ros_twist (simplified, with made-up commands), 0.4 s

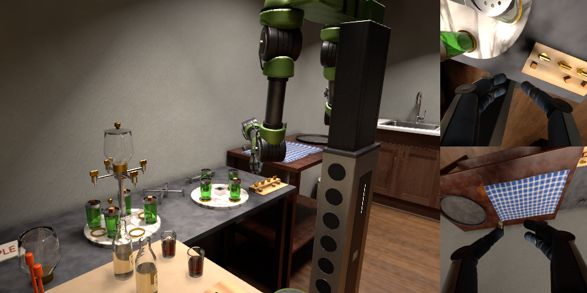R 305 -700 494, 50 -4 -87, 9 100 0, 34, tips 0 -26 146, 12 25 147, -12 25 146. L 357 -66 134, -16 11 -98, 21 -97 -14, 24, tips 0 21 146, 12 -20 146, -12 -20 147. Base. Camera -514 1117 608, 67 -70 -23, -72 -70 2

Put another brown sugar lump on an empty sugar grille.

right_twist: {linear: {x: 0.000, y: 0.000, z: 0.000}, angular: {x: 0.00, y: 0.00, z: 0.00}}
right_gripper: {position: 0.034}
right_thumb: {thumb_x: 0.000, thumb_y: 0.000, thumb_z: 0.000}
right_index: {index_x: 0.000, index_y: 0.000, index_z: 0.000}
right_middle: {middle_x: 0.000, middle_y: 0.000, middle_z: 0.000}
left_twist: {linear: {x: -0.006, y: -0.202, z: -0.093}, angular: {x: -0.02, y: 0.03, z: -0.34}}
left_gripper: {position: 0.024}
left_thumb: {thumb_x: 0.000, thumb_y: 0.000, thumb_z: 0.000}
left_index: {index_x: 0.000, index_y: 0.000, index_z: 0.000}
left_middle: {middle_x: 0.000, middle_y: 0.000, middle_z: 0.000}
cmd_vel: {linear: {x: 0.000, y: 0.000}, angular: {z: 0.000}}
